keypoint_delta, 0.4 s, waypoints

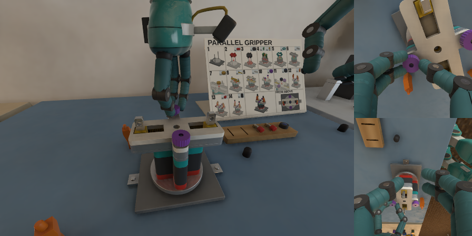R 209 26 183, -31 95 -5, 24 2 -97, 24, tips 0 -21 145, 12 20 147, -12 20 147. L -7 101 216, 1 100 1, -31 1 -95, 14, tips 0 16 144, 12 -15 146, -12 -16 146. Base. Head -9 30. Camera 249, 0 51 86, 100 0 0

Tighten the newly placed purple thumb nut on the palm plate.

R500500500498500504500500495t500500500i500500500m500499500 L499500502491500521505500476t500501500i500499500m500499500 B500500500 E501500
